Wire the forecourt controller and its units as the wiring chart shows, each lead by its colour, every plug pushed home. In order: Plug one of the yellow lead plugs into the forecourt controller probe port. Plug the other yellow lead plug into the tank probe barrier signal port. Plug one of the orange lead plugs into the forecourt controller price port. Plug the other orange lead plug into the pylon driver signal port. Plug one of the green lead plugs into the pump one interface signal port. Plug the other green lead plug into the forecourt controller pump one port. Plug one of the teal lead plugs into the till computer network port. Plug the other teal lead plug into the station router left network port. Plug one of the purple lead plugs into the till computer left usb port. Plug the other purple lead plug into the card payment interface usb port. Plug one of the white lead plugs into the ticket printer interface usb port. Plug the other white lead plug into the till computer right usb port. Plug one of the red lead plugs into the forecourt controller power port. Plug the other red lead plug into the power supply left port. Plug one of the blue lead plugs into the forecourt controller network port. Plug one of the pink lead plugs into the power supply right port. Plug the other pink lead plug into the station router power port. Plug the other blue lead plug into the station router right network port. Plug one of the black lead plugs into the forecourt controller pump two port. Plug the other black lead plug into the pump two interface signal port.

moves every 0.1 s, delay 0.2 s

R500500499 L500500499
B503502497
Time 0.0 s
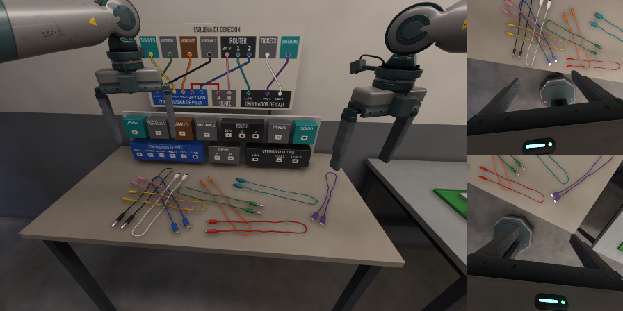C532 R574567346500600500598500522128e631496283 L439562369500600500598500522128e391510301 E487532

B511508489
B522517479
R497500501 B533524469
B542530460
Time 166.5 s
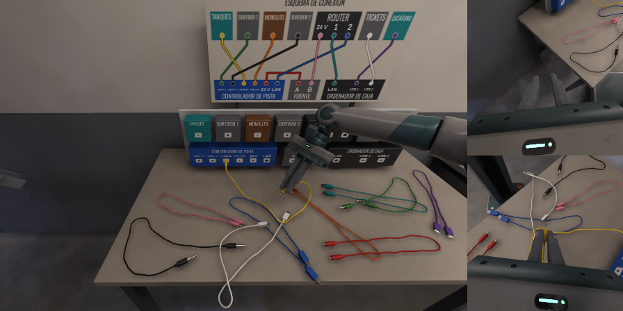C536 R536616362450582473453501588010e624549315 L360589342533582547582500443029e330560230 E500536

R448477510500544502500e491459499
R451480511501541501500e481451503
R456484512501538501500e471446506
R460486512501534501500e462443507
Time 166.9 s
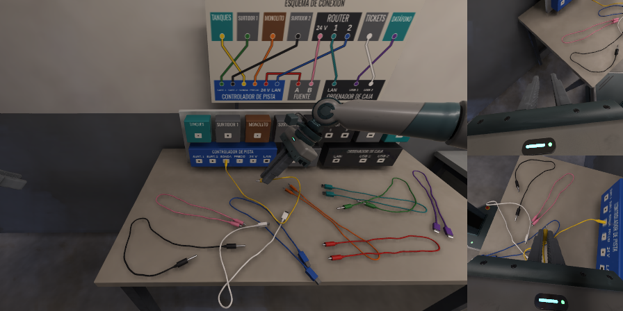C536 R518608365443582501502500600010e622536314 L360590342533582547582500443029e330561230 E500536

R463488512500532501500
R465489511500530501500
R466491512500530500500e444452508
R467492513500530500500e446469512
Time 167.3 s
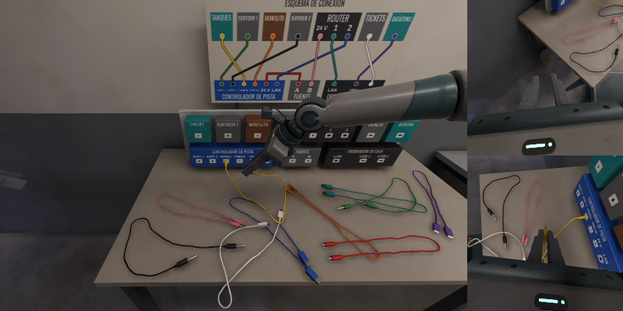C536 R505603370448582523541500591010e608517317 L360590342533582547582500443029e330561230 E500536

R466493515500530500500e451490517
R463493519500532500500e450507523
R458493524501536501500
R453493530501539501500
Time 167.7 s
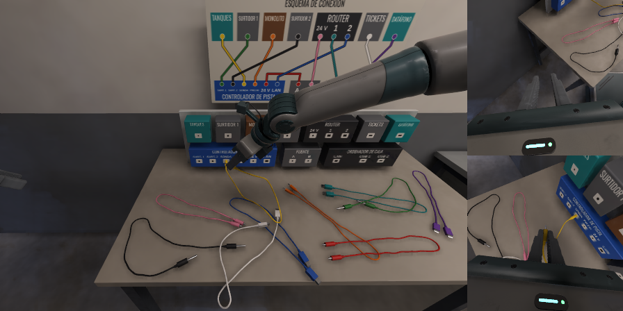C536 R495601374457582537566500575010e595510320 L360590343533582547582500443029e330561230 E500536

R450495534501540501500
R451497540501539500500
R453500547501537500500e402515508
R461503551501531500500e413523505
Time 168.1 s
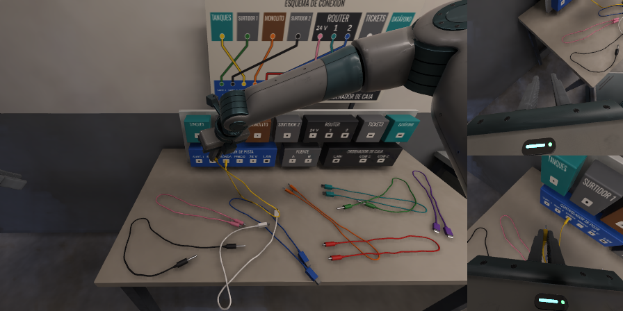C536 R478599385479582553593500536010e564512329 L360590342533582547582500443029e330561230 E500536

R470505552501522500500e431528503
R482505546501513501500
R491503538
R498502525
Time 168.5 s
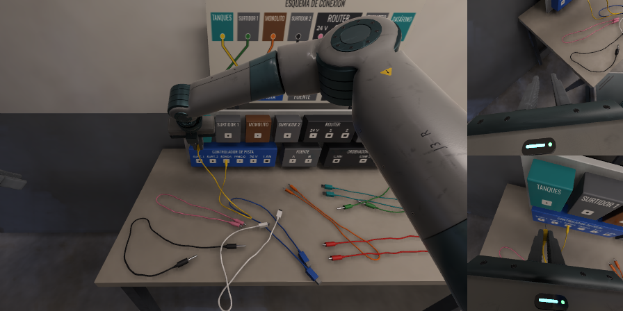C536 R466600400498583556600499505010e542518330 L361590342533582547582500443029e331561230 E500536

R500501513
R501500505501500500500
hold
hold
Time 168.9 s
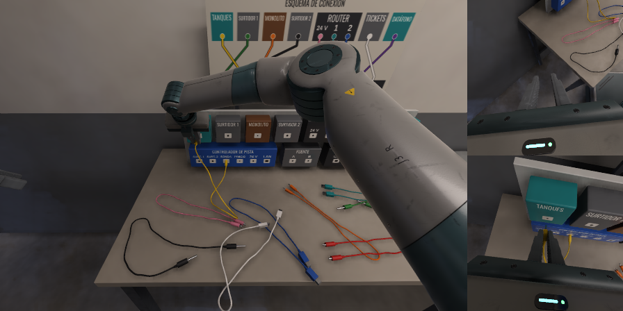C536 R463601410500582557600500500010e535525331 L361590342533582547582500443029e330561230 E500536

hold
R502499499504500500500
R502497499511500500500
R502497500513500500500
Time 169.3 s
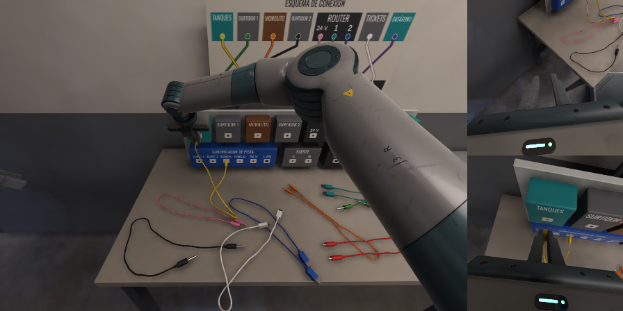C536 R463601411500581558600500500010e535525331 L361590342533582547582500443029e330561230 E500536

R502497502
R502498504e498497498
R502500506
R501500507
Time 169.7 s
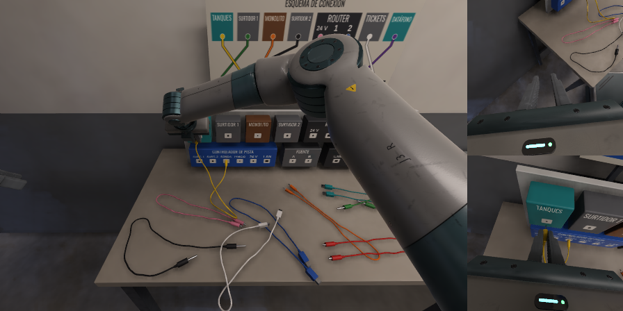C536 R463600412500574567600500500010e535523331 L361590342533582547582500443029e330561230 E500536

R500500506
R500499506
R501499506
R501499506
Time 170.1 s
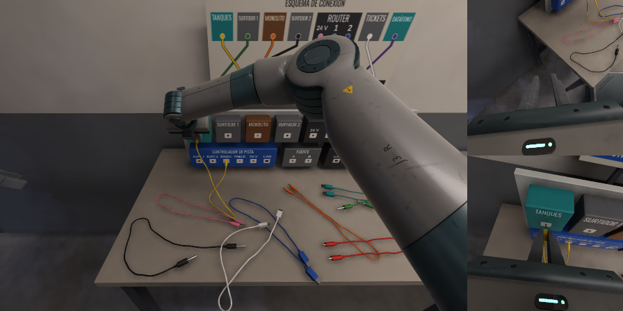C536 R463600414500574567600500500010e534523331 L361590342533582547582500443029e330561230 E500536

R501499507
R501500500500500500500
R501500500501500500500
hold
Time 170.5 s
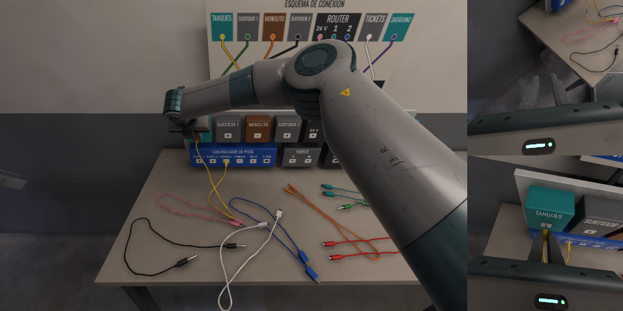C536 R463600415501575566600499500010e534524331 L361590343533582547582500443029e330561231 E500536

hold
hold
R502499500501500501500
hold
R502498502
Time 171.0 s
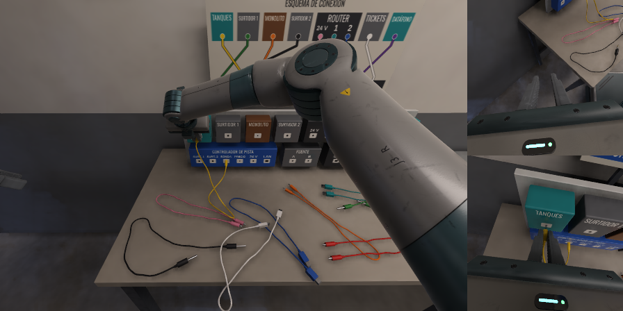C536 R463601414500575566600500500010e534524331 L361590342533582547582500443029e330561230 E500536

R502498504501500500500
R502498507
R502498509
R502498512
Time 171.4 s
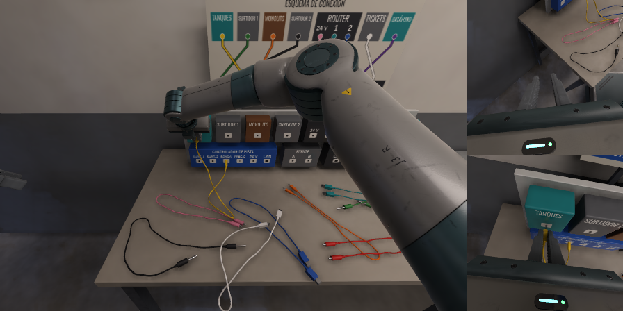C536 R463601415500575566600500500010e534524331 L361590343533582547582500443029e330561231 E500536

R502498514
R502498517
R502498519
R503498521
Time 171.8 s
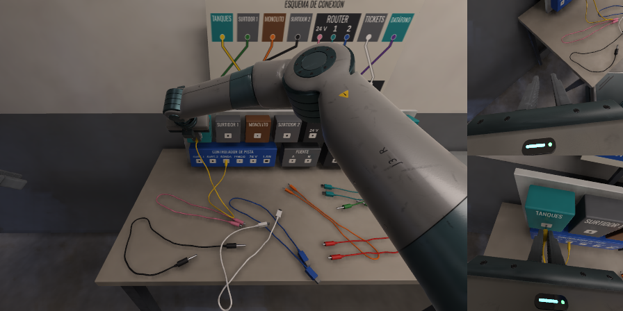C536 R463601416500576565600500500011e533526332 L360590343533582547582500443029e330561231 E500536

R503498520
R503498518
R503497516
hold
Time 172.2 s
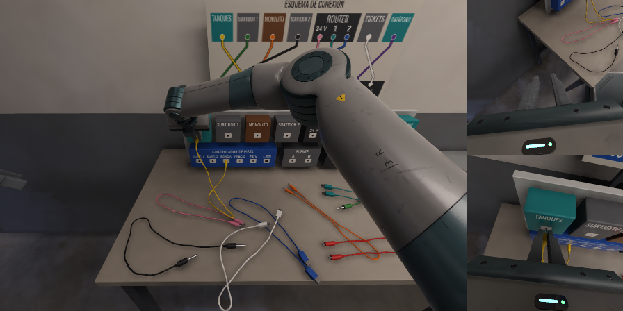C536 R463601418500577564600500500011e533527332 L360590343533582547582500443029e330561231 E500536

hold
hold
hold
hold
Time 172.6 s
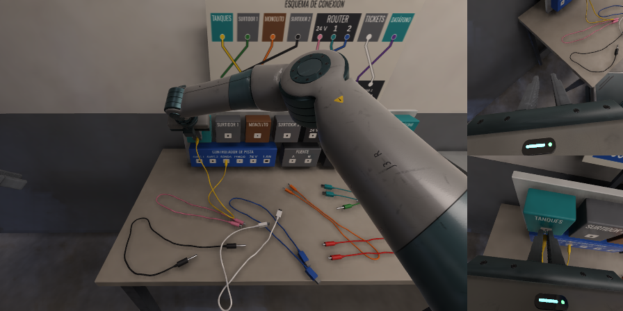C536 R463601418500576564600500500011e533528332 L361590343533582547582500443029e330561231 E500536

hold
R503495505
R503495501
R503495500
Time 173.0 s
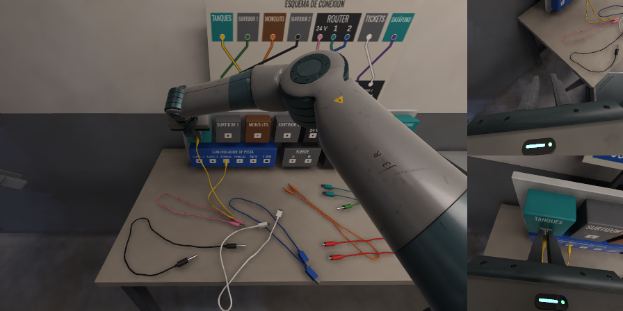C536 R463601419500576565600500500010e533528332 L361590343533582547582500443029e330561231 E500536

hold
hold
hold
hold
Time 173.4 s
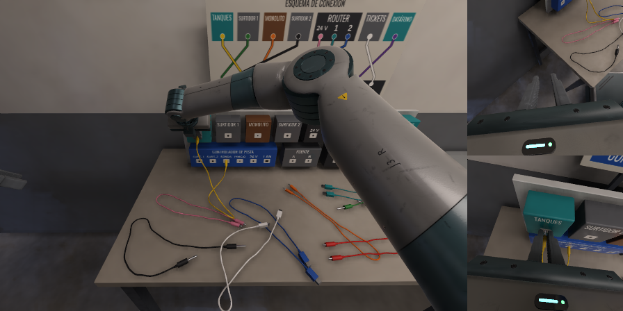C536 R463600418500574567600500500010e534526332 L361590342533582547582500443029e330561230 E500536

R501497488e501490497
R501499478500499500500e504485496
R498519472496495500500e507497501
R495543473492490499500e509516507
R494563472488485499500e512530512
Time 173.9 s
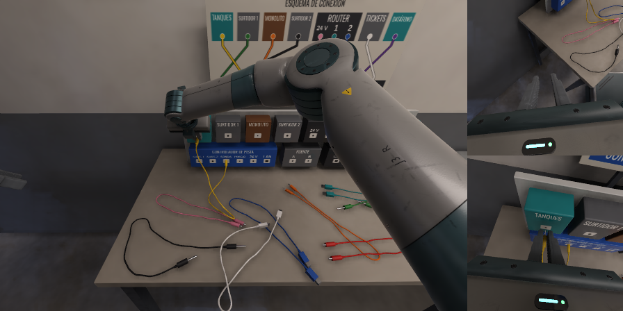C536 R463601413499574567600500502010e535523331 L361590342533582547582500443029e331561230 E500536

R494569467485481498500e515535513
R495569460484479497500e516536512
R495566456484478496500e512535510
R497561460486481496500e508534508
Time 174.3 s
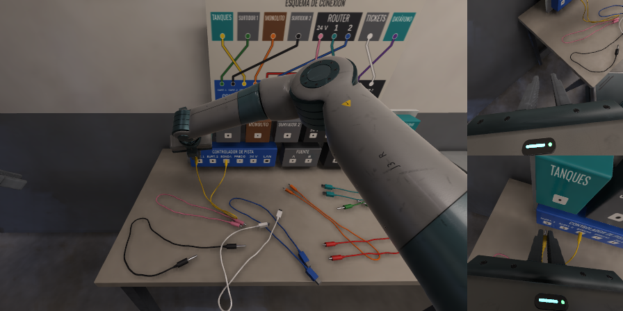C536 R461623403489584553598499521010e540533335 L361590342533582547582500443029e330561230 E500536

R498554469489485497500e503532506
R499542480492490498500
R501531489495494499500
R501518495
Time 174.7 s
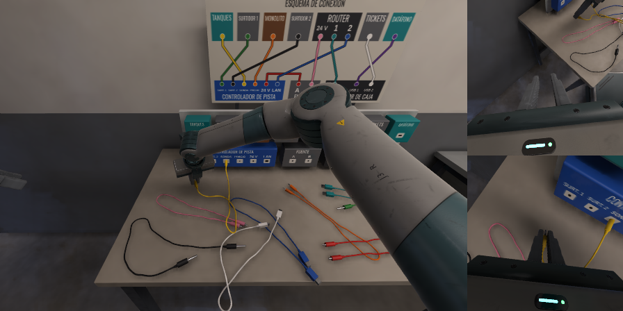C536 R459642392484591538592500539010e542544337 L361590342533582547582500443029e330561230 E500536

hold
hold
hold
hold
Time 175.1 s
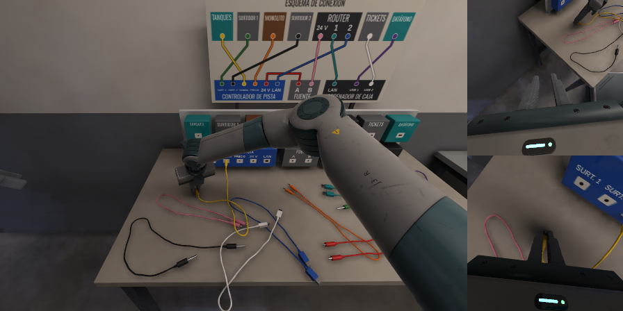C536 R460646391483592536591500542010e542548337 L361590342533582547582500443029e330561230 E500536

hold
hold
R501499500501500500510
R501498500501500500509
R501493499
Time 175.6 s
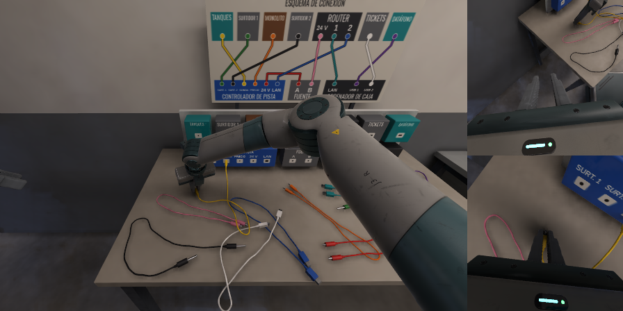C536 R460646391483592536591500542010e542548337 L361590342533582547582500443029e330561230 E500536

R502486497
R503471494
R505460492e511471497
R504465493e509475497
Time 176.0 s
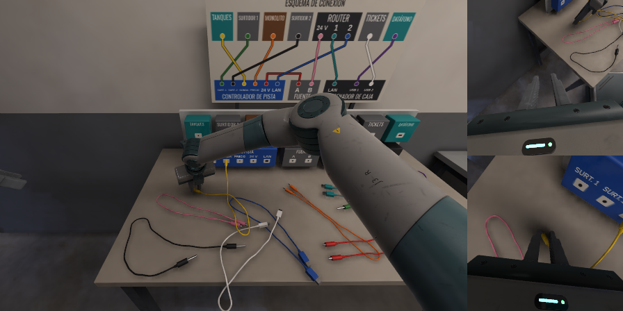C536 R460644390483592537591500542019e543545337 L361590342533582547582500443029e330561230 E500536

R503480495e505485498
Re501495499
hold
hold
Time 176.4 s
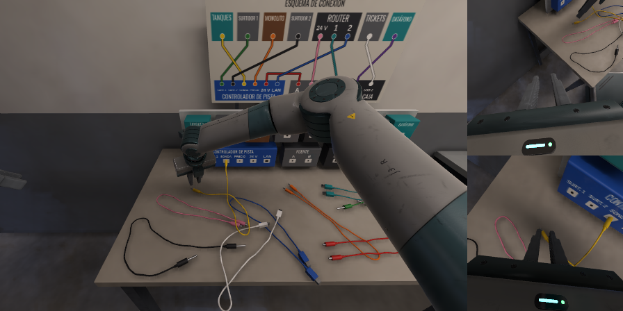C536 R461634389483591537591500542019e545538337 L361590342533582547582500443029e330561230 E500536

R501499499
hold
hold
R501499499
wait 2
R501491497501498501510
R501483496502494501500
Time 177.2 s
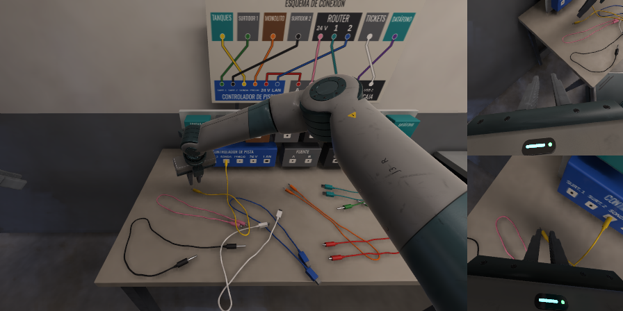C536 R461634389483592537591500542019e545538336 L361590342533582547582500443029e330561230 E500536

R502478497504484503500
R502480500506474504500
R503493503507467506500e542510504
R502505503508464507500e542522505
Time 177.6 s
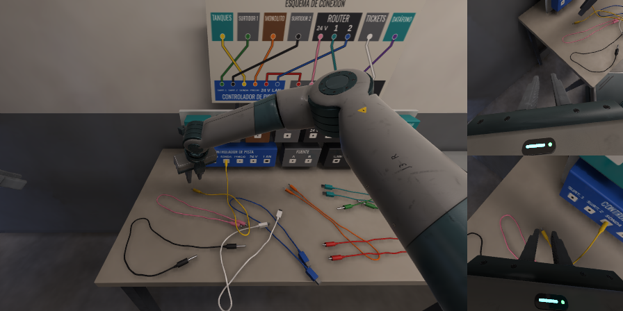C536 R461629388478590537586500551029e548536336 L361590342533582547582500443029e331561230 E500536

R501514502507466508500e537530505
R501516500506470507500
R501514500504477506500
R501511500503484505500
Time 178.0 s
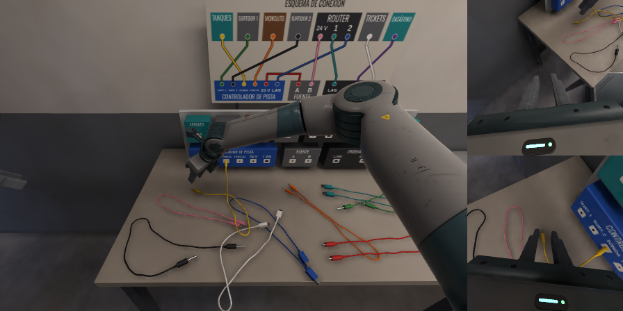C536 R461630389458585531559500580029e561541338 L361590342533582547582500443029e330561230 E500536

R500506499502491503500
R501503499
hold
R501500499
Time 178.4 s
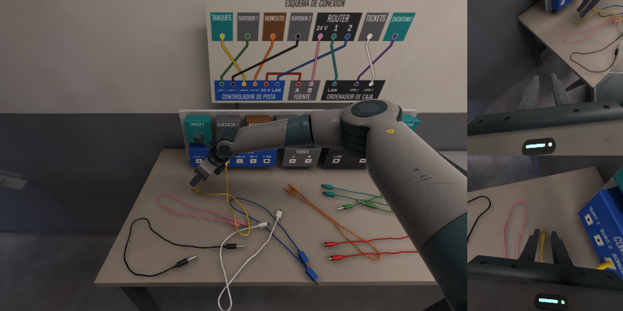C536 R461634389448582526544500590029e568550338 L360590342533582547582500443029e330561230 E500536

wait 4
R500500499
hold
hold
hold
R501512498500500500495
R500525498
R500533498499500500500e495520501
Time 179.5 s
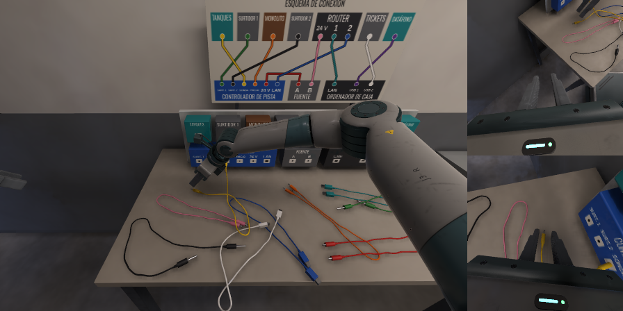C536 R461634389448582526543499590029e568550338 L360590342533582547582500443029e330561230 E500536

R500532499e494520501
R501524499e494514501
R501518499
R501509499
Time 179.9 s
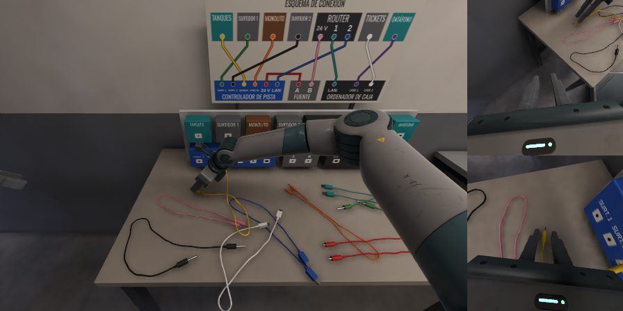C536 R461643389448582525543500590029e567556338 L360590342533582547582500443029e330561230 E500536

hold
hold
hold
R501502499500500500475
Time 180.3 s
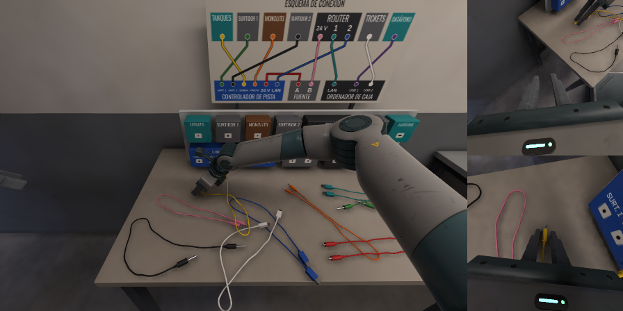C536 R461647389448582525543500590024e566558339 L360590342533582547582500443029e330561230 E500536

hold
hold
hold
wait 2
R503490499500501500500
